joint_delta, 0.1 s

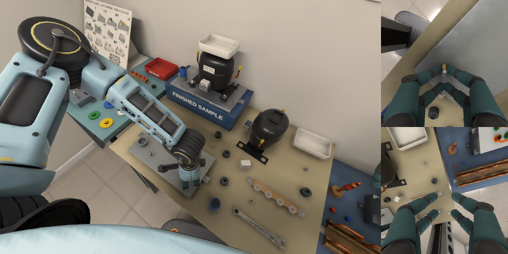R joints 71 104 -56 130 -77 98 -23, 315 -389 1035, 0 1 -100, -62 -79 -1, 24, tips 19 -20 131, 19 20 131, -19 20 131, -19 -20 131. L joints 106 20 -129 126 -98 55 126, 301 61 832, 0 0 -100, 92 38 0, 6, tips 19 10 131, 19 -12 131, -19 -6 130, -19 6 130. Torso joints 688. Base. Camera 124 15 1379, 58 13 -80, 22 -97 0

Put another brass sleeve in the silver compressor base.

R500500500500500500500499t500500500i500501500m500500500r500500500 L501501501501500500500500t500501500i500499500m500499500r500501500 B500500500
